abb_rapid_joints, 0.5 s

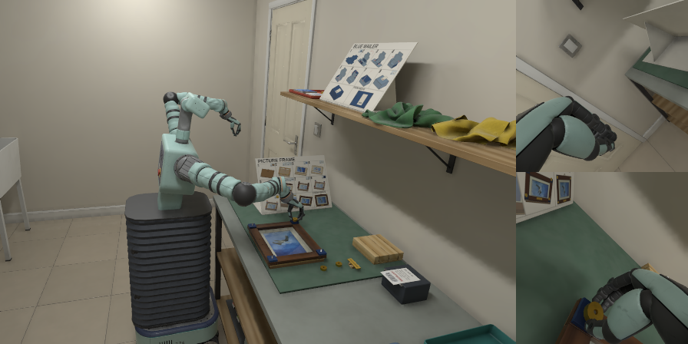R joints 63 77 -60 109 72 -74 88, 548 -313 896, -1 1 -100, 98 -18 -1, 18, tips 12 24 104, 20 56 105, 5 54 105. L joints 36 140 -18 120 139 -53 35, 410 361 1155, 1 0 -100, -100 3 -1, 0, tips 12 -36 104, 20 -41 105, 6 -43 105. Torso joints 219. Base. Camera -103 -1666 1635, 30 90 -33, 95 -30 5
T_ROB_R: MoveAbsJ [62.5,76.8,-60.5,109.2,71.7,-74.5,88.3], vmax, fine, tool0;
T_ROB_R: g_MoveTo 18.2;
T_ROB_R: Set_thumb [11.9,24.4,103.9];
T_ROB_R: Set_index [20.0,55.9,105.0];
T_ROB_R: Set_middle [5.2,54.5,104.9];
T_ROB_L: MoveAbsJ [36.2,140.2,-18.1,120.4,139.0,-53.1,35.4], vmax, fine, tool0;
T_ROB_L: g_MoveTo 0.0;
T_ROB_L: Set_thumb [11.7,-36.0,103.9];
T_ROB_L: Set_index [19.9,-41.5,105.4];
T_ROB_L: Set_middle [5.5,-43.4,104.8];
Set_torso [219.1];
Set_base [0.0,0.0,0.0];

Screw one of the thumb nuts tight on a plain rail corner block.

T_ROB_R: MoveAbsJ [73.7,64.7,-69.2,102.6,89.2,-117.4,151.5], vmax, fine, tool0;
T_ROB_R: g_MoveTo 3.4;
T_ROB_R: Set_thumb [15.9,32.0,102.0];
T_ROB_R: Set_index [19.3,51.5,103.9];
T_ROB_R: Set_middle [5.2,51.7,103.3];
T_ROB_L: MoveAbsJ [36.1,140.2,-18.1,120.4,138.8,-52.9,35.5], vmax, fine, tool0;
T_ROB_L: Set_thumb [12.1,-38.6,102.9];
T_ROB_L: Set_index [19.4,-39.8,105.1];
T_ROB_L: Set_middle [5.6,-41.4,104.2];
Set_base [0.1,0.0,0.0];
